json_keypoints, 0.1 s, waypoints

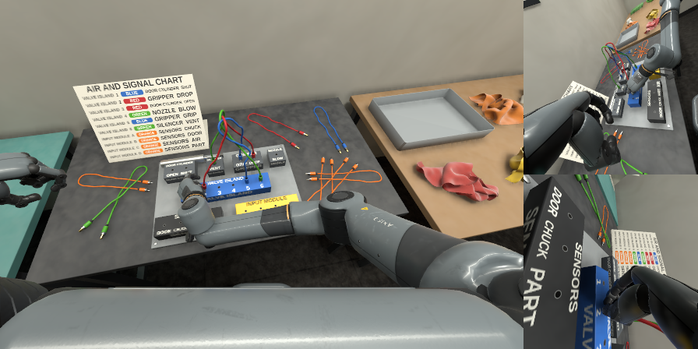R 464 213 74, 55 -25 -80, 52 85 10, 0, tips 18 42 123, 24 54 123, 6 59 123, -16 81 121. L 332 475 307, 0 1 -100, -76 65 1, 10, tips 17 -28 108, 26 -65 110, 6 -44 74, -13 -40 67. Base. Head 0 57. Camera 120 2 715, 54 0 -84, 0 -100 0
{"right": {"points": [398.1, 242.9, 169.6, 459.0, 204.9, 72.9, 469.5, 221.8, 74.9], "thumb": [18.2, 42.2, 123.2], "index": [24.1, 53.7, 122.5], "middle": [5.6, 58.7, 122.7], "ring": [-15.6, 81.0, 121.1]}, "left": {"points": [332.3, 474.0, 427.3, 321.0, 484.8, 307.4, 343.7, 465.5, 307.2], "thumb": [17.1, -28.1, 108.0], "index": [25.5, -64.6, 109.5], "middle": [5.6, -44.3, 74.4], "ring": [-13.1, -40.3, 67.1]}, "base": [0.0, 0.0, 0.000], "head": [-0.001, 0.999]}

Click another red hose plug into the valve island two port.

{"right": {"points": [399.2, 241.0, 170.8, 461.0, 202.9, 74.8, 471.5, 219.8, 77.0], "thumb": [18.2, 41.1, 123.1], "index": [24.1, 54.7, 122.5], "middle": [5.6, 59.7, 122.7], "ring": [-16.0, 81.2, 121.1]}, "left": {"points": [333.2, 471.8, 427.9, 322.0, 483.3, 308.0, 344.1, 464.2, 307.7], "thumb": [17.2, -28.2, 108.0], "index": [25.5, -64.8, 109.3], "middle": [5.6, -44.4, 74.2], "ring": [-13.3, -40.7, 66.5]}, "base": [0.0, 0.0, 0.001]}
